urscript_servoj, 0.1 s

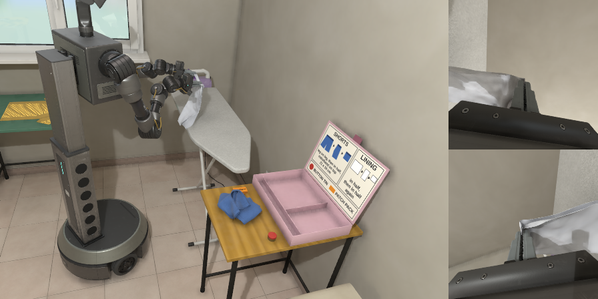R joints 18 2 -33 119 51 -49 -111, 622 -175 336, 98 -5 -17, -16 7 -98, 3. L joints 44 8 -55 98 1 -46 -48, 663 -78 360, 82 -55 -18, 16 -7 98, 2. Torso joints 862. Base. Camera -648 -1543 1049, 64 56 -53, 70 -71 9
servoj([0.3084, 0.0385, -0.5737, 2.0793, 0.8965, -0.8564, -1.9300]) # right
rq_move(247) # right
servoj([0.7765, 0.1463, -0.9641, 1.7096, 0.0170, -0.7959, -0.8448]) # left
rq_move(250) # left
set_torso([0.862])
set_base([0.000, 0.000, 0.0000])

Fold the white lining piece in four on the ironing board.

servoj([0.3221, 0.0265, -0.5709, 2.0919, 0.9215, -0.8723, -1.9676]) # right
rq_move(242) # right
servoj([0.7878, 0.1443, -0.9555, 1.7203, 0.0010, -0.8147, -0.8345]) # left
rq_move(255) # left
set_torso([0.854])
set_base([0.000, 0.000, 0.0002])
